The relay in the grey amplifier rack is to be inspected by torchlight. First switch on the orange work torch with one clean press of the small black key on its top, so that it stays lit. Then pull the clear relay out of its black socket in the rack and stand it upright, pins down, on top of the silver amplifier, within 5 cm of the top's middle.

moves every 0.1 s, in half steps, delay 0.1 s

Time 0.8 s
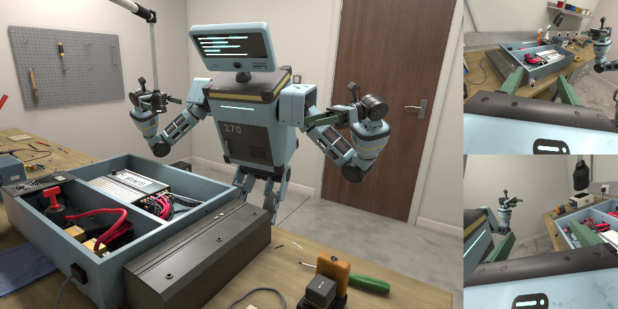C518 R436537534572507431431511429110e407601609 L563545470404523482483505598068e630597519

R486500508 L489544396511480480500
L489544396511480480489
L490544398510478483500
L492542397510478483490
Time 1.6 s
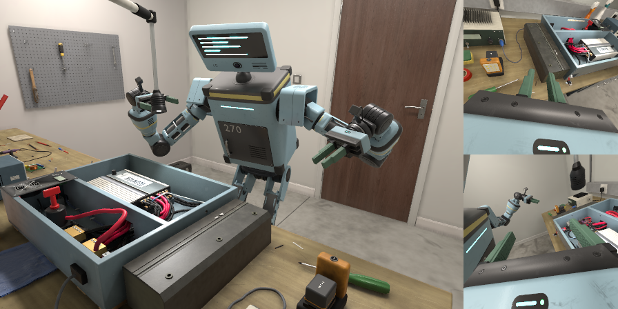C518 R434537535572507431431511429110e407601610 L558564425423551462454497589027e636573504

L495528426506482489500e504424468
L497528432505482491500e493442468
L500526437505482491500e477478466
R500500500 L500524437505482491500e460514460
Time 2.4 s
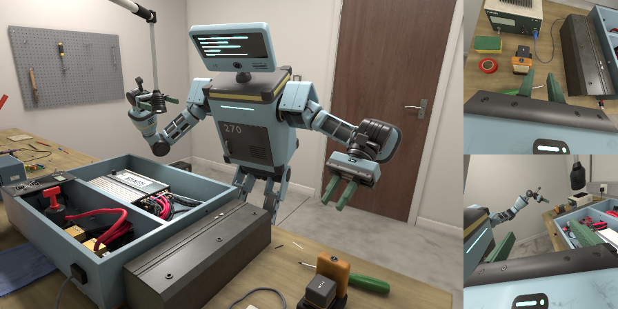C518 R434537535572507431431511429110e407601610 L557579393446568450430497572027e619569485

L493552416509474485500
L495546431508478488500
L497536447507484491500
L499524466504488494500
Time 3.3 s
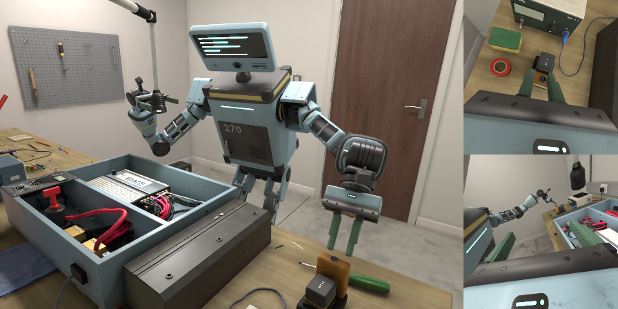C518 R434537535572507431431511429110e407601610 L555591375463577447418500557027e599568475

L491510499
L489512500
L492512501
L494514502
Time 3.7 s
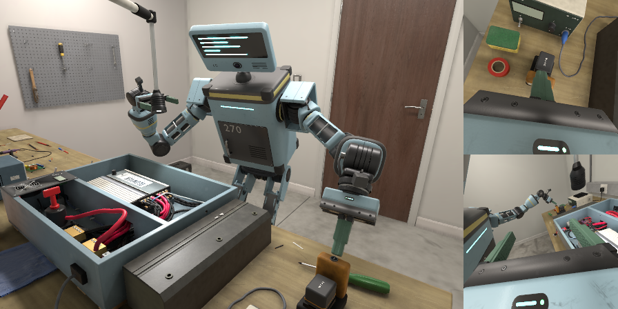C518 R434537535572507431431511429110e407601610 L554593374463577447418500557000e598568475

L498514501
L500512500
L500512500
hold
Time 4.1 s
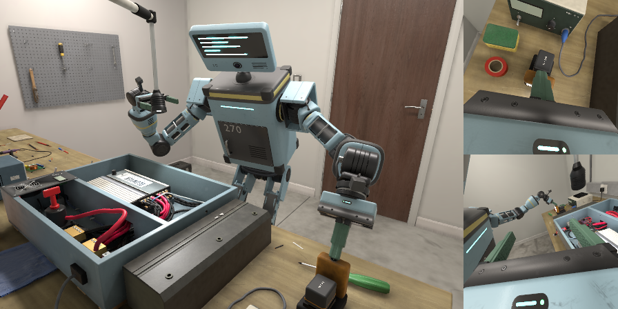C518 R434537536572507431431511429110e407601610 L553595375463576447418500557000e598570475

hold
L498504501
L495492504
L484472513
L471454525503502497500
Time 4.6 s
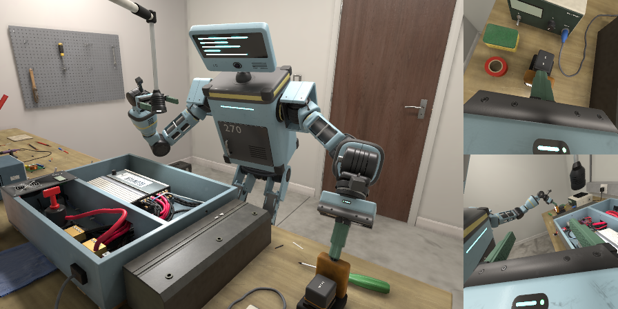C518 R434538535572507431431511429110e407601610 L553594375463576447418500557000e598569475

L456446540
L442448553506500498510
L434456560506502498507
L429458562506502498500
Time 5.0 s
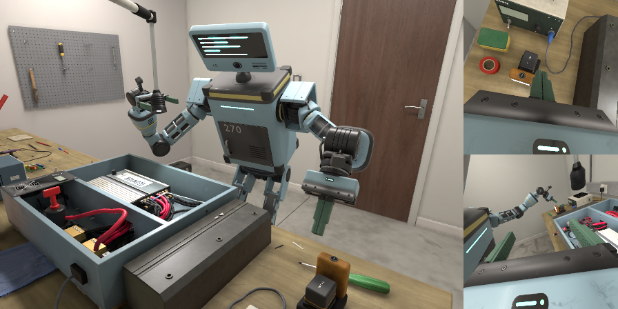C518 R434537535572507431431511429110e407601610 L544584384464578449418500558007e599567475

L427464565505502496500
L426470566505502496510
L425478568
L423486569504502498511
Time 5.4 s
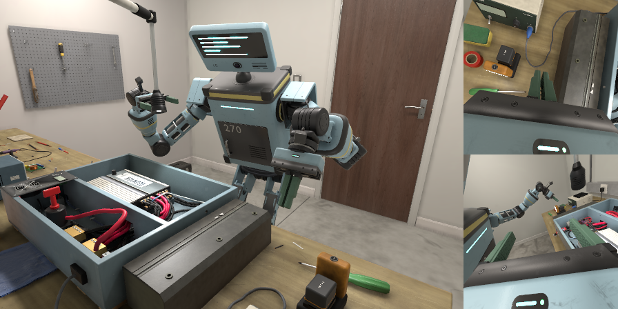C518 R434537535572507431431511429110e407601610 L528575398466581452419501559008e595566473

L423492571506502498500e456512494
L423498571506502498504
L423506571504502498500
L425510570503502497505
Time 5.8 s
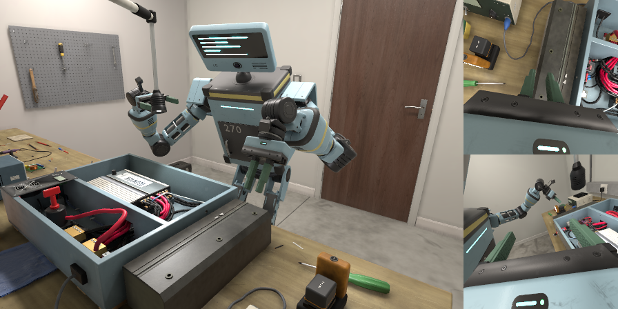C518 R434537535572507431431511429110e407601610 L509574416467583455420500560023e584569472

L425518570503502497500
L425526568504500498505
L430534566506500498500
L435538562505502496500
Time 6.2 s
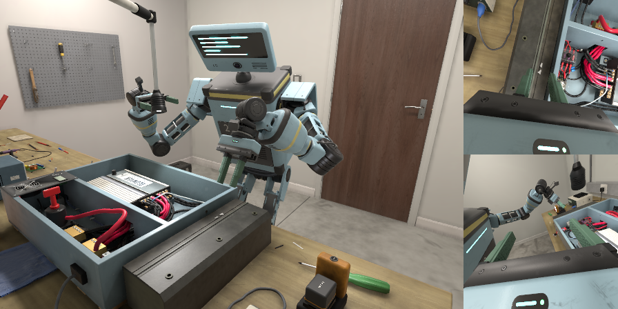C518 R434537535572507431431511429110e407601610 L495577429468585457420500560033e575571472

L444540554e467508505
L457536542502502499500e479502502
L472526527e486504502
L485518515502500499500
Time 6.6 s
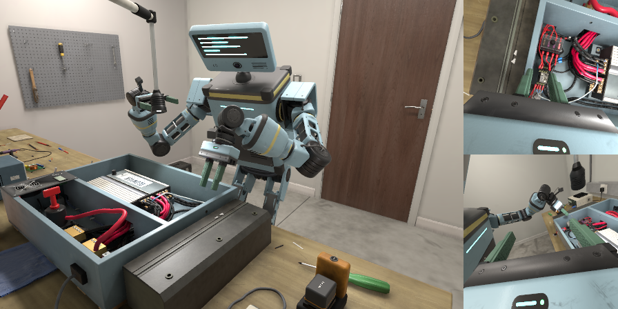C518 R434537535572507431431511429110e407601610 L482585441470586459421501561033e567574473

L492508508
hold
hold
hold
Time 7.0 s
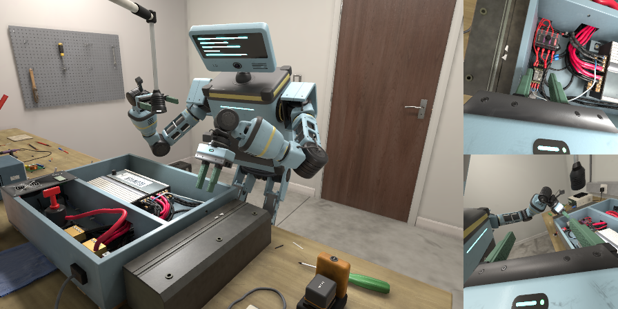C518 R434537535572507431431511429110e407601610 L480588443470587460421501561033e565575473

L501506497
L501512497
L500522500
L500532500
L499544498
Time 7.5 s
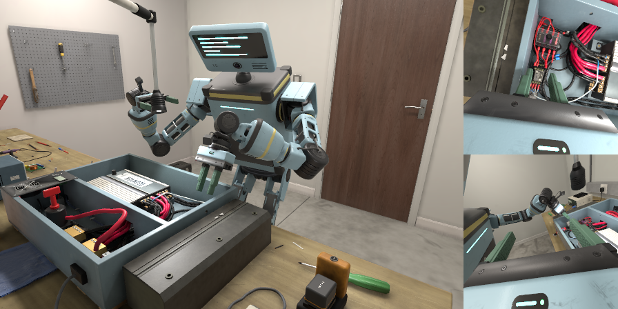C518 R434537535572507431431511429110e407601610 L480590443470587460421501561033e566576474

L498550496
L498546496
L498536496
L497524499501500502500
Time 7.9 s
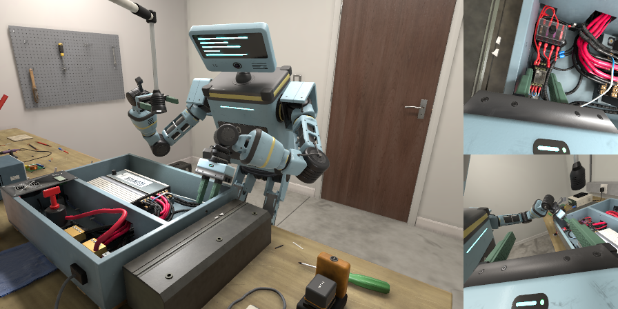C518 R434537535572507431431511429110e407601610 L480601443470587460421500561033e568581476

L500516500
hold
L500502500
L500500500500500500468
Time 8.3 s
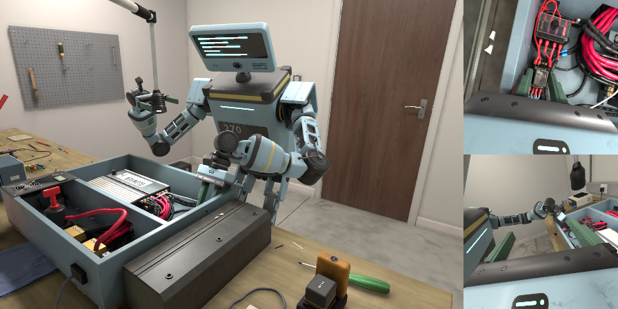C518 R434537535572507431431511429110e407601610 L480604442469587460421500561033e569582476

hold
hold
hold
L500498500
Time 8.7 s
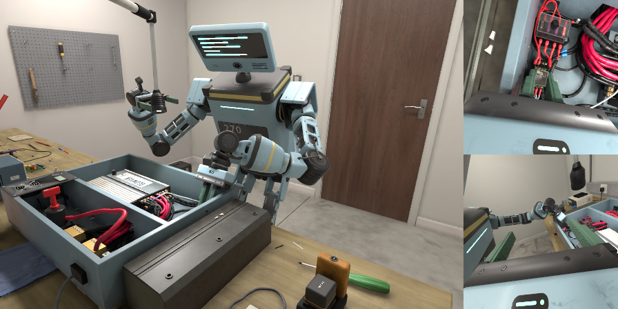C518 R434537535572507431431511429110e407601610 L480604442469587460421500561021e569582476

L500494500
L500486500
L500476500
L500464500
L500450500
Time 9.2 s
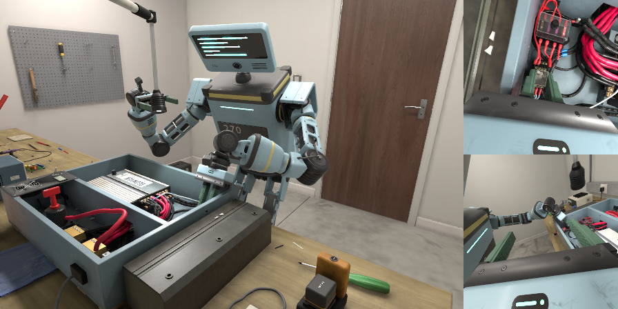C518 R434538535572507431431511429110e407601609 L479603442470587462421500561021e568582476

L502460504
L498472501
L500474500
L501480502
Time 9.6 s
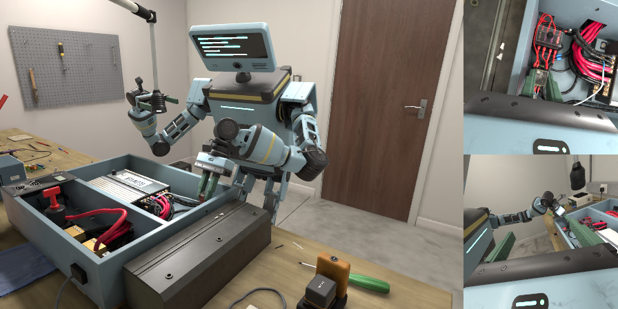C518 R434538535572507431431511429110e407601610 L479593442469586460421500561021e566577474

L501486502
hold
hold
L500500500
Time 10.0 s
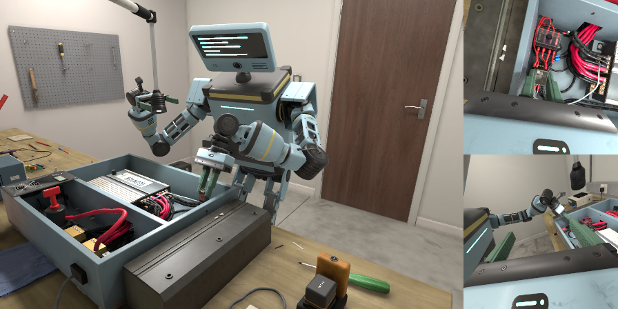C518 R434537535572507431431511429110e407601610 L480591442469587460421500561021e566576474

hold
L498498501
L494498507498500501500
L490494517494500502500
L480488536490498502500
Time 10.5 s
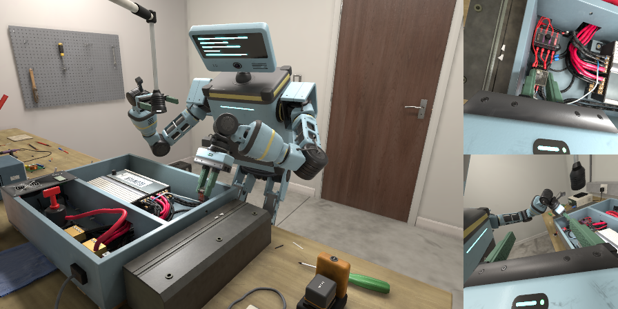C518 R434537535572507431431511429110e407601610 L479591443469586459421500561021e566576474

L470484552486496504500e479494502
L457482568481496506500e474474496
L449480580478498509500e468458490
L444484584478498509500e453450491
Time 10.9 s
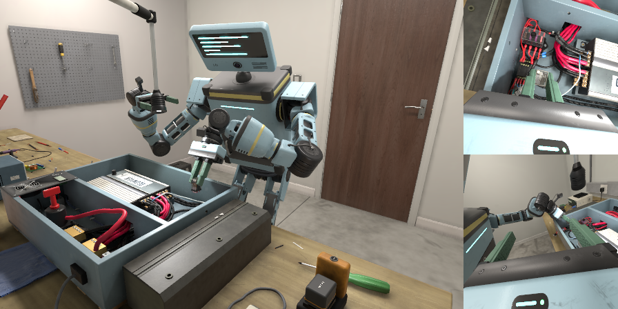C518 R434537535572507431431511429110e407601610 L470587459466577446419505558021e559571473

L437488583478500509500e440444497
L428492578479504511500e428438504
L424498573482506510500e423440513
L416500563490510506500e420454522
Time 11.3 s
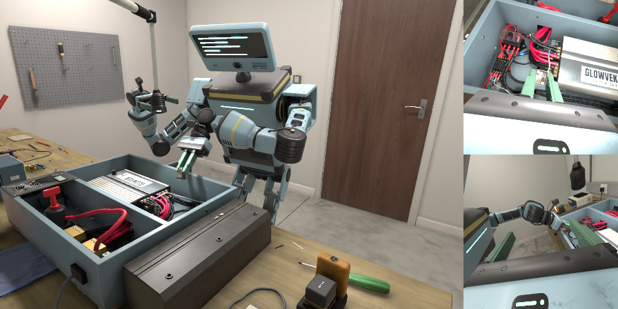C518 R434537535572507431431511429110e407601610 L455585476460565436419508559021e544558474

L407502552497514503500e426476531
L404508534509518496500
L401508517520522492500
L408510502527520487500
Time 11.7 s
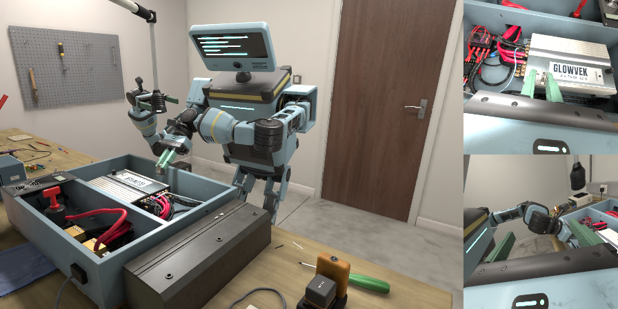C518 R434537535572507431431511429110e407601610 L436586484454567442426507567021e532555480

L417510493528516484500
L429514491527512482500
L442518490524508484500
L459522491517504489500
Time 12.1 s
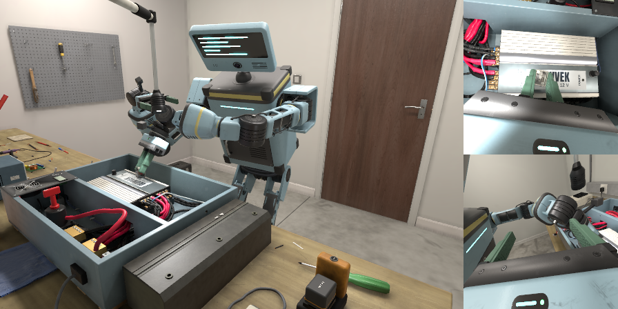C518 R434537535572507431431511429110e407601610 L417590483460584464435501576021e515552492

L478524494510502494500
L490520496
L497514497502502499500
hold
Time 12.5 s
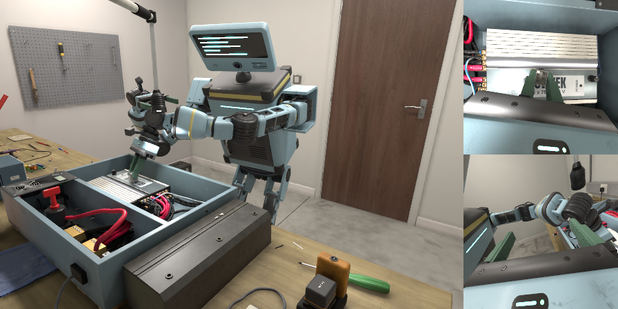C518 R434537535572507431431511429110e407601610 L414593482462587468435500576021e512553496

hold
hold
L500506500
L500504500500500500524
L500502500
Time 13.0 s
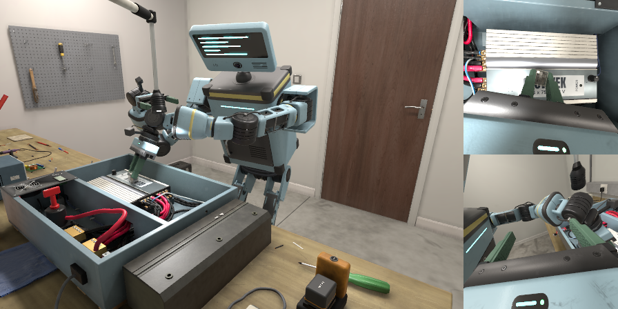C518 R434537535572507431431511429110e407601610 L414593482462587468436500577023e512553496

hold
hold
L503498501
L509492505
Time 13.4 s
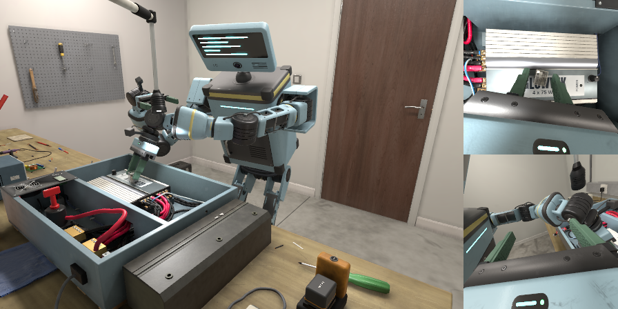C518 R434537535572507431431511429110e407601610 L414593482462587468436500577045e512553495

L517484515
L533470527498500501500
L547460539497500503500
L553458543496500506500
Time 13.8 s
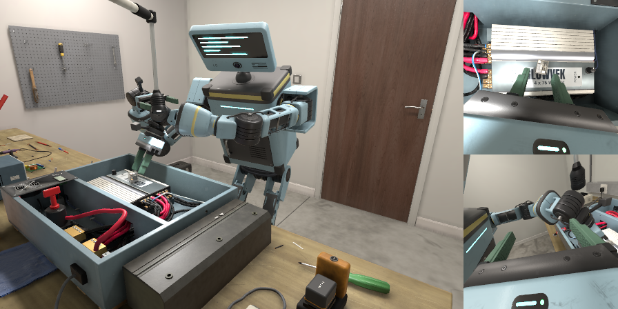C518 R434537535572507431431511429110e407601610 L419588486461586467436500577045e515552492

L550460542494500507500
L537470532493500505500
L524482520497500503500
L510492509
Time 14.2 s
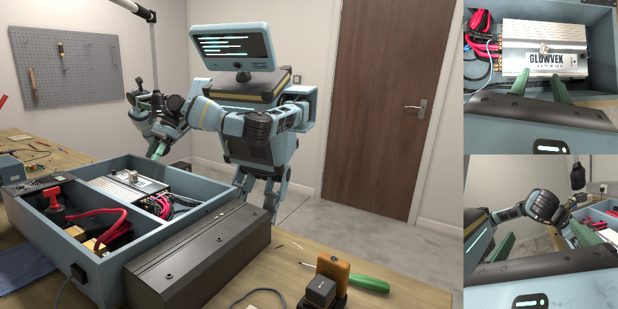C518 R434537535572507431431511429110e407601610 L429581494457582463436500577045e522550485

L503498503500500500500
hold
hold
hold
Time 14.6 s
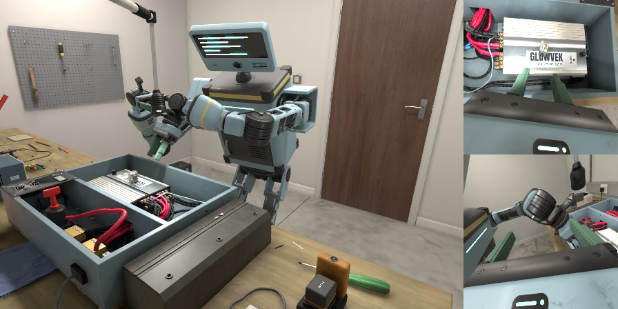C518 R434537535572507431431511429110e407601610 L430580495456582463436500577045e523550485

hold
hold
hold
hold
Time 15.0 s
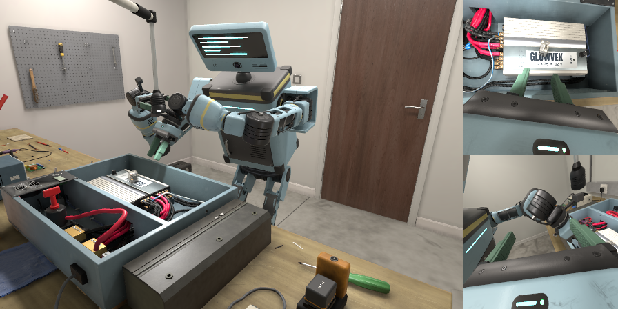C518 R434537535572507431431511429110e407601610 L430580495456582463436500577045e523550485

hold
hold
hold
hold
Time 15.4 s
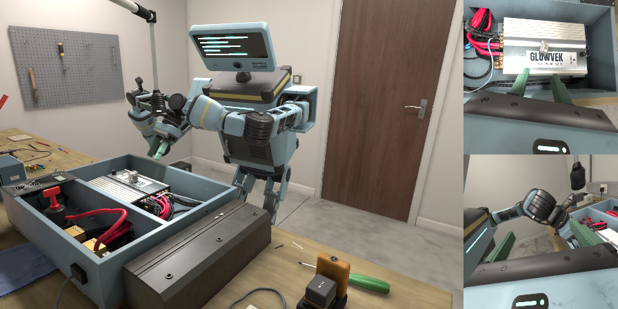C518 R434537535572507431431511429110e407601610 L430580495456582463436500577045e523550485

done
